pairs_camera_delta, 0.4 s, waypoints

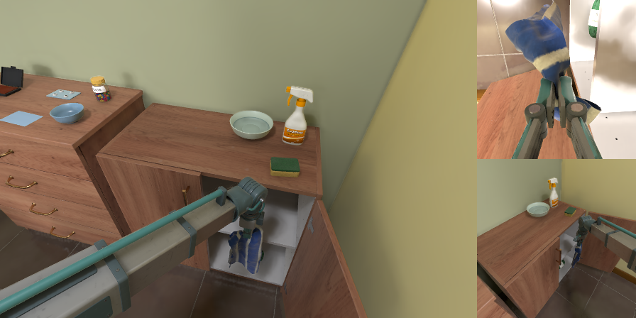R 32 261 832, -2 73 68, 23 -66 71, 3. Base. Camera 1360, 3 -76 -65

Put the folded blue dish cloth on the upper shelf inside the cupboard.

position x=+13 y=+92 z=+78 rotation rx=-0.5 ry=+0.0 rz=+0.1 grip=+1 | base forward=+0 left=+0 turn_left=+0.0
